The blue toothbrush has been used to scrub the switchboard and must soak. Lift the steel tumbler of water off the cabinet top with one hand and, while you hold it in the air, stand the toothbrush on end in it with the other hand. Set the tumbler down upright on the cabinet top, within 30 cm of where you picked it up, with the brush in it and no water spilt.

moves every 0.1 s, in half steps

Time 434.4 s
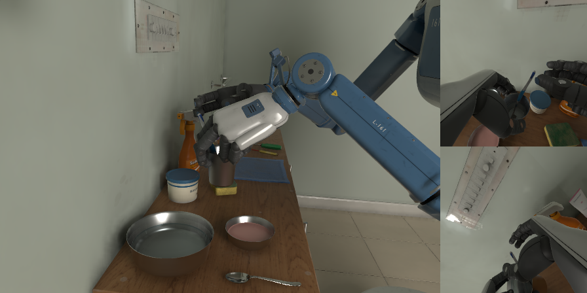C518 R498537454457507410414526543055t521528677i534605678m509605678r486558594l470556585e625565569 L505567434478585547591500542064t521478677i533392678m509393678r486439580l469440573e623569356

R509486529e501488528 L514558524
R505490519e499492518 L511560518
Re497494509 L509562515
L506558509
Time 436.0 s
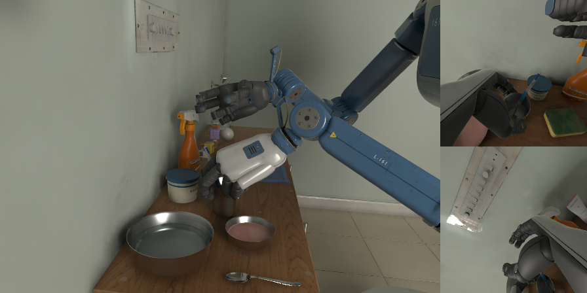C518 R499535458457507410413526543055t521528677i534605678m509605678r486558594l470556585e625563574 L507589438478585547590500543068t523480677i534391678m509392678r486439580l469440573e635574360

Lt500501500i500499500m500498500
Lt500504500i500495500m500495500r500500501l500500501
Lt499507500i500492500m500490500r500500504l500500504
Lt499509500i500489500m500489500r500501506l501503507
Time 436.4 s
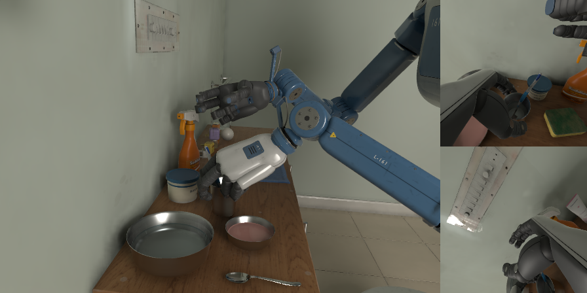C518 R499535458457507410413526543055t521528677i534605678m509605678r486558594l470556585e625563574 L507589438478585547590500543080t522486677i534385678m509385678r486439582l468441575e635574359

Lt499509500i500489500m500488500r500502505l502505506
Li500492500r500505506l501503506
Lr500503506l501501505
Lr500501507
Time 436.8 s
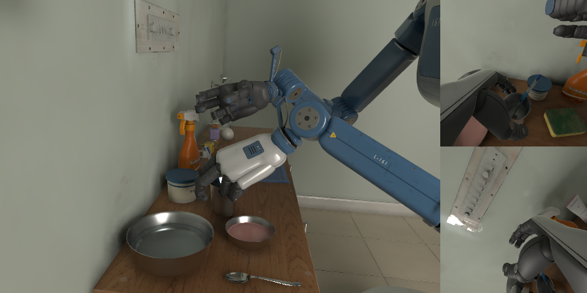C518 R499535458457507410413526543055t521528677i534605678m509605678r486558594l470556585e625563574 L507589438478585547590500543097t521493677i534375678m509375678r486443590l470445583e635574359

Lr500500503
L504494497r500500502l500500501
L505486495
L508472487
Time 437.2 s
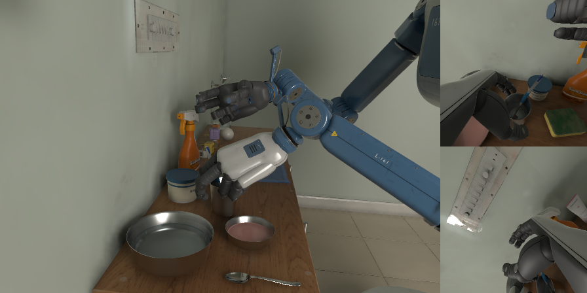C518 R499535458457507410413526543055t521528677i534605678m509605678r486558594l470556585e625563574 L507587437478585547590500543097t521493677i534375678m509375678r486443593l470445584e635574359

L512456478e490488477
L517440469e489484469
L520428464e486482466
L522424462e484480464
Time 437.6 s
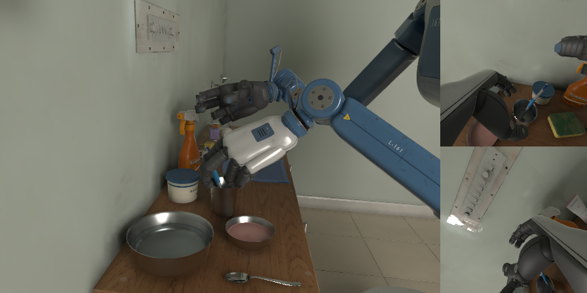C518 R499535458457506410413526543055t521528677i534605678m509605678r486558594l470556585e625564574 L510577431477585547590500543097t521493677i534375678m509375678r486443593l470445584e634571353

L522424460e484478466
L519438466e485480472
L512454478e486484480
L508474488
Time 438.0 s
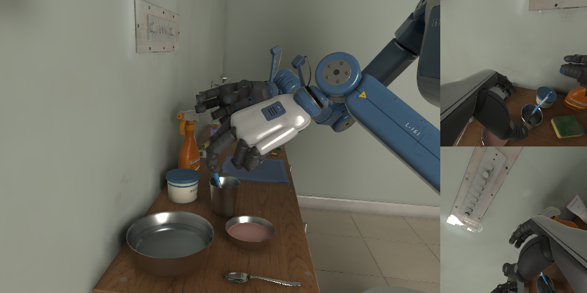C518 R499535458457507410413526543055t521528677i534605678m509605678r486558594l470556585e625563574 L513564424477585547590500543097t521493677i534375678m509375678r486443593l470445584e633568347

hold
L504496501
hold
hold
hold
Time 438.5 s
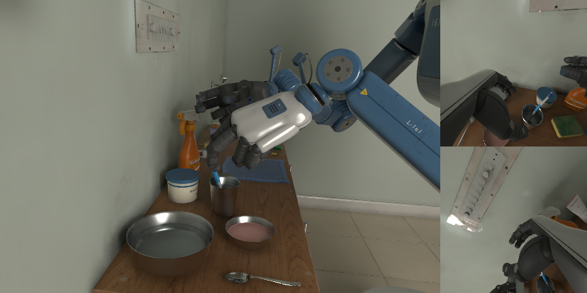C518 R499535458457507410413526543055t521528677i534605678m509605678r486558594l470556585e625563574 L514563424478585547590500543097t521493677i534375678m509375678r486443593l470445584e632567346

hold
hold
hold
hold
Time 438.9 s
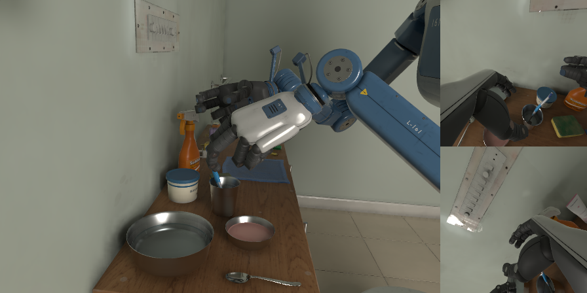C518 R499535458457507410413526543055t521528677i534605678m509605678r486558594l470556585e625563574 L514563424478585547590500543097t521493677i534375678m509375678r486443593l470445584e632567346

hold
hold
hold
hold
